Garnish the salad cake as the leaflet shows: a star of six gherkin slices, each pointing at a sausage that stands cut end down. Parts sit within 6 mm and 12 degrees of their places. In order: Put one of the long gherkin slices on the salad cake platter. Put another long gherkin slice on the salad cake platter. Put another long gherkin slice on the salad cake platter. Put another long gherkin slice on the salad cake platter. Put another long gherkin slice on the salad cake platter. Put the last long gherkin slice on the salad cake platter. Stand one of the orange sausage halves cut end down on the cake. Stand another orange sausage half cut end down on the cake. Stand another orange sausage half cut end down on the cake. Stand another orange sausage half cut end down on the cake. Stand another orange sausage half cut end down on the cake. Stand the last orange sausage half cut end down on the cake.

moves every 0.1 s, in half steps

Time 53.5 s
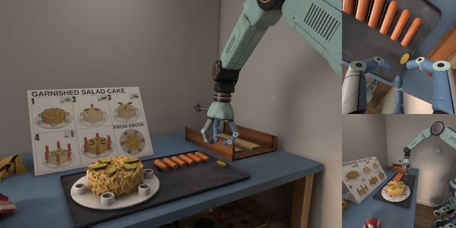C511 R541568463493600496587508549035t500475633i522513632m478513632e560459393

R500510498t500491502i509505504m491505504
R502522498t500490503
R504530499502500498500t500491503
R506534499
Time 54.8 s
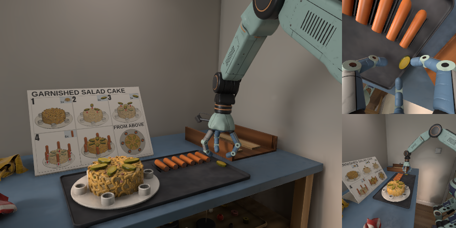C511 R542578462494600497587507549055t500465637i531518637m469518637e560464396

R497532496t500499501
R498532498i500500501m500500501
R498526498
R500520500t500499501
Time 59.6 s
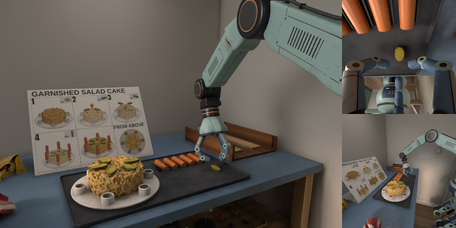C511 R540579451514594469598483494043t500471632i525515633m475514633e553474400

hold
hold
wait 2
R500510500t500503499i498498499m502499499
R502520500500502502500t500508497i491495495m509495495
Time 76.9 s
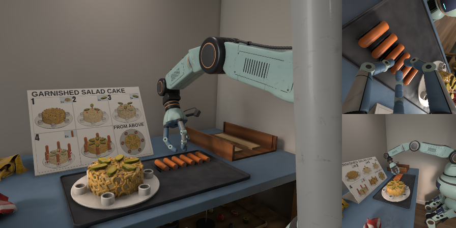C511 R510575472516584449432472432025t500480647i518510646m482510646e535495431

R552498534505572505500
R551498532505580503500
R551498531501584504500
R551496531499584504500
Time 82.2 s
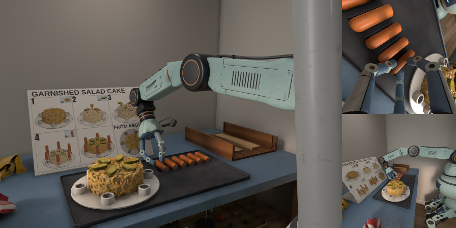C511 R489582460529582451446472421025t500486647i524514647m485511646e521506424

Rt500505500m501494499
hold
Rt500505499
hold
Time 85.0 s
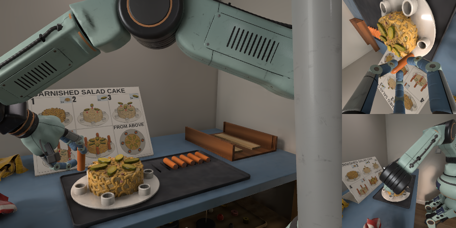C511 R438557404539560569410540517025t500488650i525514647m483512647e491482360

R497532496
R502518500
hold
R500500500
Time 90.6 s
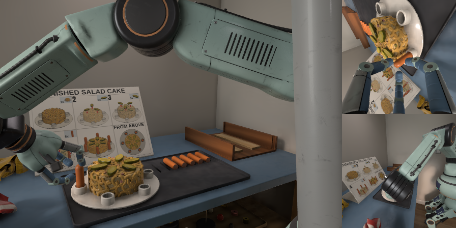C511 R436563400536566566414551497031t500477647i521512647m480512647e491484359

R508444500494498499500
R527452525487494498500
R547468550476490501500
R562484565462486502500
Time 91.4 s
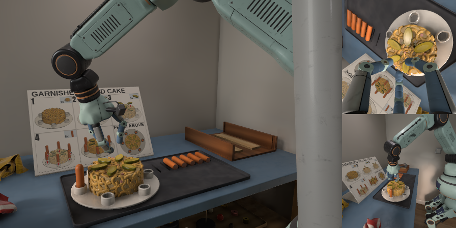C511 R459556423525593527420536452030t500477647i520512647m480512647e513456379

R574508585437476501500
R572512585437474501500
R570516584437474502500
R567518580439476502500
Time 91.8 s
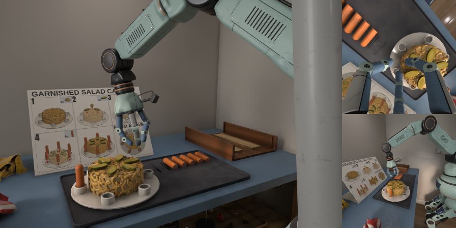C511 R475559441523596486431506428030t500477647i520512647m480512647e521460398

R565522579441476502500
R564526575445476503500
R561530567456480503500
R555536562467484500500
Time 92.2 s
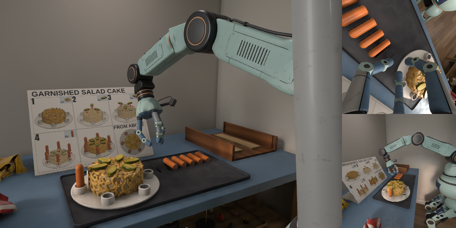C511 R488564456526586455443476421030t500477647i520512647m480512647e523481418

R547542552479490498500
R539548539489496498500
R523542524
R510530510
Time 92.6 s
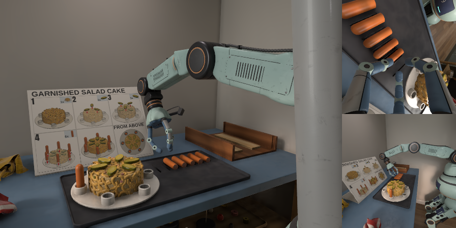C511 R495573463528582450446471421030t500477647i520512647m480512647e525498426

R503516504
hold
hold
hold
hold
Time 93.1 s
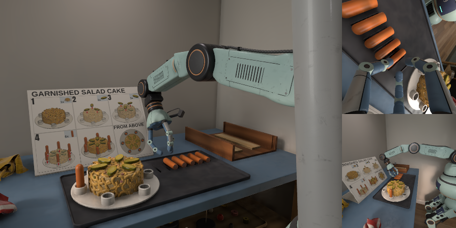C511 R496574463529582450446471421030t500477647i520512647m480512647e525500426

R500510500t500502499i496498498m503498498
R500520500502498500500t500507498i490494496m509494496
R502530502t500503499i495497498m504497498
R502536502t500507497i491495496m509495496
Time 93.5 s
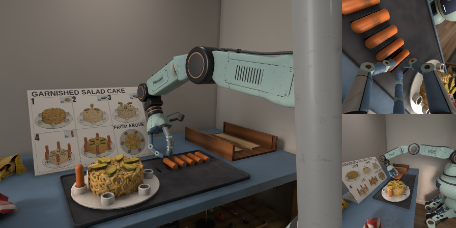C511 R496579464529582451446472420018t500481645i514508644m486508644e525501426

R500532502t500498501i504502502m496503502
R500522500m496503503
R500512498t500495503m493503503
R500506498t500496502m495501502
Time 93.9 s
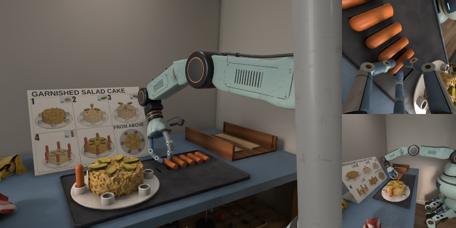C511 R496582464529582451446472420021t500482645i517510646m485510645e525505427

Rt500495503m495501502
Rt500494503
Rt500505501i505503500m504497500
Rt500510497m508494495
Rt500510497i505503500
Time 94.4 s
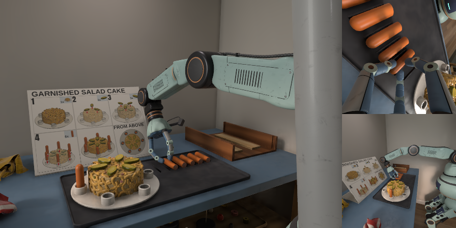C511 R496583464529582451446472420022t500485646i521512646m487511645e525504427

Rt500511496i504503500
hold
Rt500509497
Rm506490496
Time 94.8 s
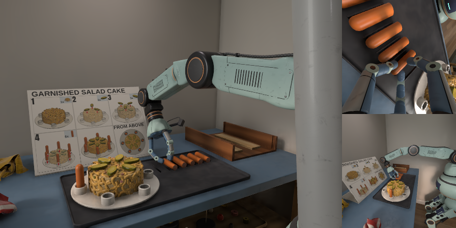C511 R496583464529582451446472420023t500489645i524514646m487513645e525505427

hold
hold
hold
R500490498
R497474496
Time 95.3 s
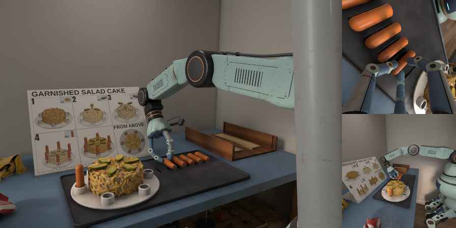C511 R496581464529582451446472420023t500488646i524514646m486513645e525504427

R494450489502500502500
R492434479505500503500
R485430466513502505500
R481434457522504508500
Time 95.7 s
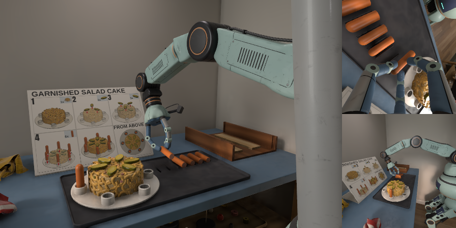C511 R493568458526587457446476419023t500488646i524514646m486513645e526486422

R479440447531506510500
R476448440537508513500
R472452430544510518500
R470456422551512518500
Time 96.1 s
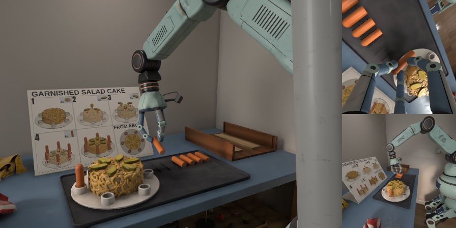C511 R487557445513598485443495418023t500488646i524514646m486513645e531456404

R466460411555512520500
R463464406557512521500
R466472411553510520500
R468480421546510517500
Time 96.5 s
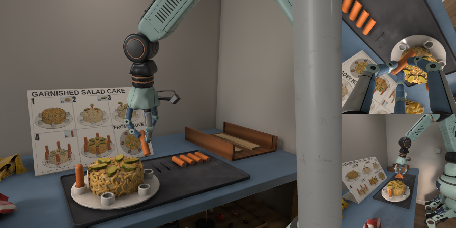C511 R479550427498597525436518426023t500488646i524514646m486513645e540437381

R470486433538510515500
R473488438536508515500
R475492438537508513500
R472496434540508514500
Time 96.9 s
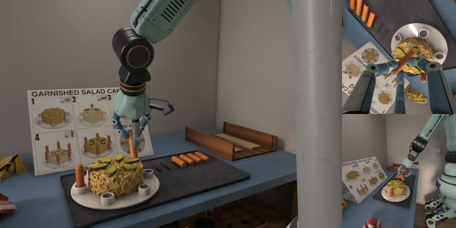C511 R473547413490585552429530437023t500488646i524514646m486513645e540433371

R467502429542510516500
R465508426542510518500
R463522428538508517500
R469536435529506513500
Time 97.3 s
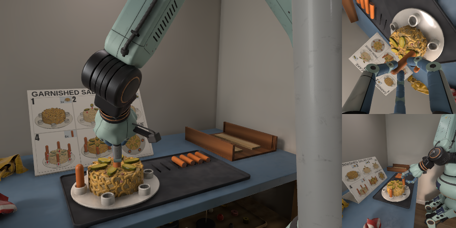C511 R465550398485565575421537451023t500488646i524514646m486513645e527438361

R478550453518504507500
R486556470509502504500
R493550485
R497536495
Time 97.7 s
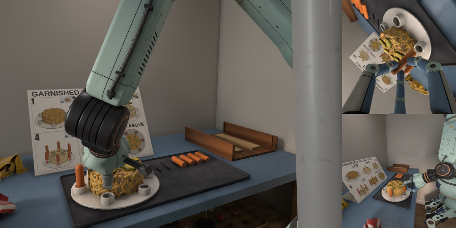C511 R462561392484560579419538455023t500488646i524514646m486513645e514448355

R500518500500500500500
hold
hold
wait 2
R501502496502498498500
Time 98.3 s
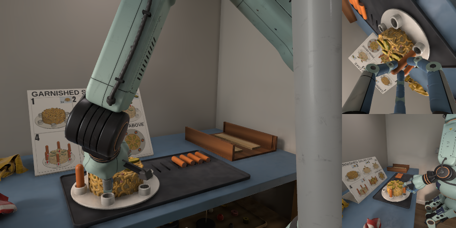C511 R462562392484559579419539455023t500488646i524514646m486513645e513449354

R502504491503498495500
R502504489503498495500
R502504489503498495500
R499508496
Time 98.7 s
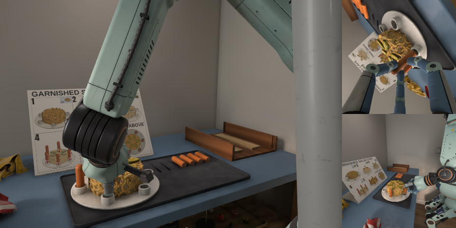C511 R462563390485558580422542455023t500488646i524514646m486513645e512450353

R495512503
R493512507
R495510507
R495510507
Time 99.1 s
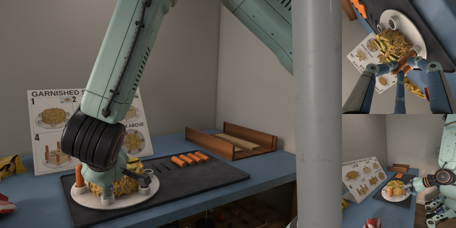C511 R461565391485558580422543455023t500488646i524514646m486513645e510453353

R493510506
R495506503
hold
hold
hold
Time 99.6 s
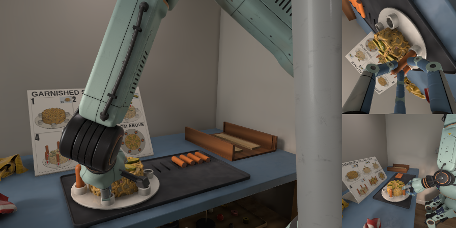C511 R460567392485558580422542455023t500488646i524514646m486513645e509454354

hold
R504508497
R505514495
R504516497
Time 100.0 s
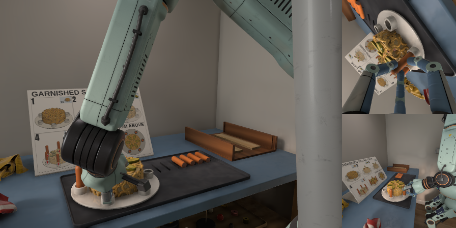C511 R461569391485558580422542455023t500488646i524514646m486513645e508455353

R502516498
hold
R500502500
hold
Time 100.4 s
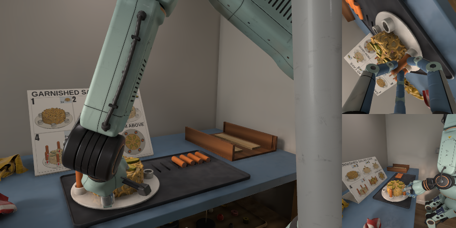C511 R461570391485558580422542455023t500488646i524514646m486513645e507456353

hold
Rt500506497m505493497
Rt500502499m502497499
Rt500499500i501501500m499500500
Rt500497500i503502500m497501500
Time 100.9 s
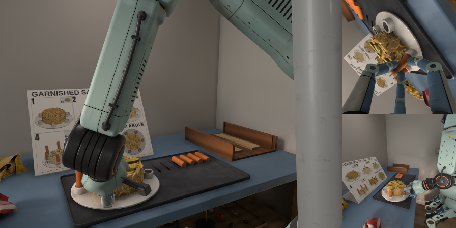C511 R461570391485558580422542455026t500487646i525515646m485514646e507456353

Ri501500500
Ri497498500
R500498498t500494500i493496500m499499500
R501490494t500492501m499498501
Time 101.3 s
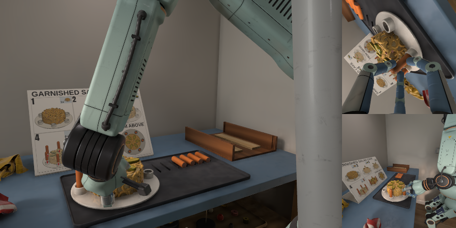C511 R461570391485558580422542455027t500483646i522513646m483514645e507456353

R504476487i496498500m498498501
R504456481i499499500m498498501
R506442480
R516446509493498497500t500499500
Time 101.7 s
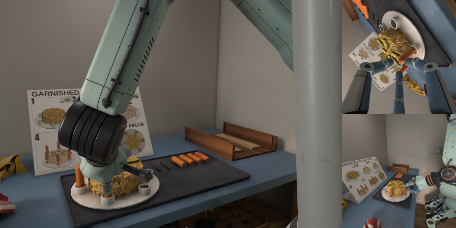C511 R463560387485559579422542454029t500478647i520512646m481512646e512450351

R529458541484498493500m499500500
R539478570469496488500
R544494585456494484500
R544502585451494481500
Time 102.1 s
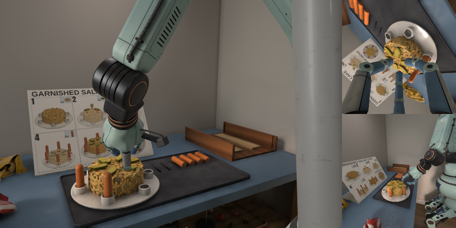C511 R471557403489578561428536441030t500477647i520512646m480512646e527439364

R536504576452492483500
R528506566456492486500
R526506560463494487500
R526508558465494487500
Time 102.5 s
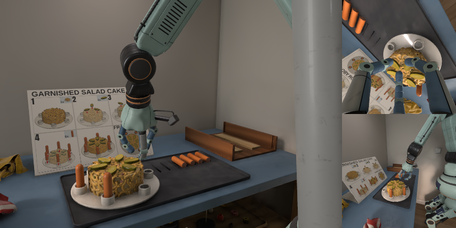C511 R478558417497594534434523428030t500477647i520512646m480512646e536436375

R526510560463494487500
R530514569458492484500
R534516579451490481500
R536518589445490480500
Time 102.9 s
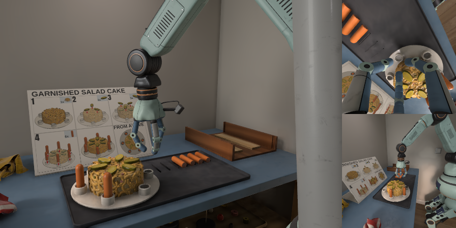C511 R486561432508600501441506420030t500477647i520512646m480512646e535443388

R537520593441490481500
R538522588443490481500
R537524582449490482500
R536524578458492486500
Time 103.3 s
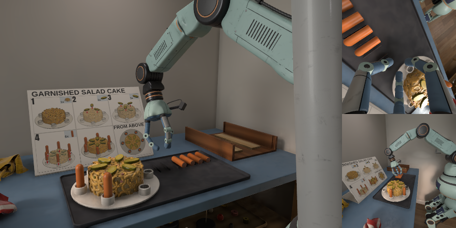C511 R495566450523590462445480419030t500477647i520512646m480512646e529465412

R535526574467494488500
R535528573480494490500
R532532567489496494500
R524528546
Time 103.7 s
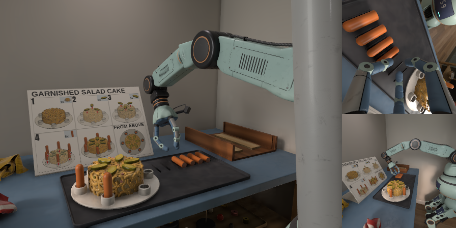C511 R502571465529582450446471421030t500477647i520512646m480512646e529491426

R513522526
R506512509
hold
hold
